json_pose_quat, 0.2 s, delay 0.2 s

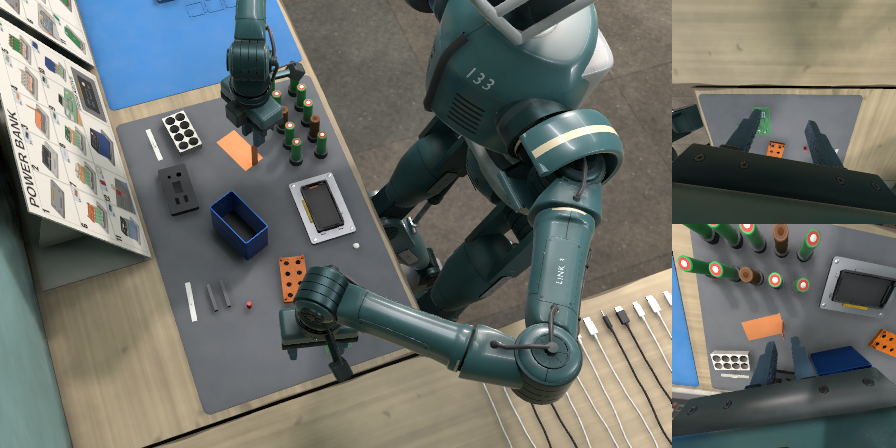R 421 -129 108, 0 0 -100, -38 92 0, 21. L 457 296 137, 0 0 -100, 98 -22 0, 62. Base. Camera 662 723 1432, -21 -42 -88, -93 35 6
{"right": {"position": [0.421, -0.129, 0.108], "rotation": [0.001, 0.194, -0.981, 0.001], "gripper": 0.021}, "left": {"position": [0.457, 0.296, 0.137], "rotation": [0.003, -0.781, -0.624, 0.000], "gripper": 0.062}, "base": [0.000, 0.000, 0.000]}

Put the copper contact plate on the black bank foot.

{"right": {"position": [0.420, -0.130, 0.074], "rotation": [0.006, 0.198, -0.980, 0.000]}}
